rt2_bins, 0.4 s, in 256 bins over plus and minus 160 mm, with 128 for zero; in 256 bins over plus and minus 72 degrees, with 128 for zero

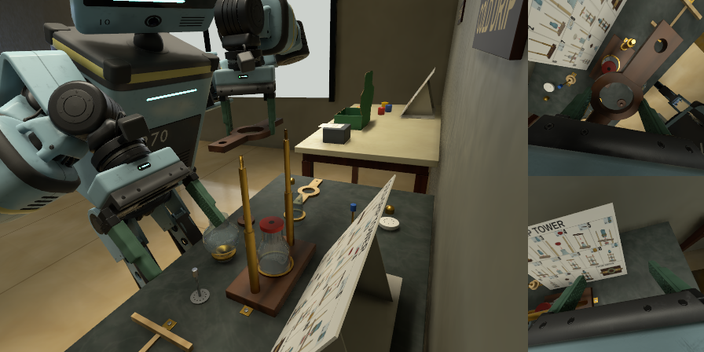R 501 -335 302, 65 1 -76, 1 -100 0, 110. L 428 -56 374, 1 0 -100, -92 -39 -1, 78. Base. Camera 760 -548 519, -49 78 -39, 86 50 -7

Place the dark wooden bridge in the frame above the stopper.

0 128 128 128 128 128 128 0 142 134 127 128 128 128 96 128 128 128
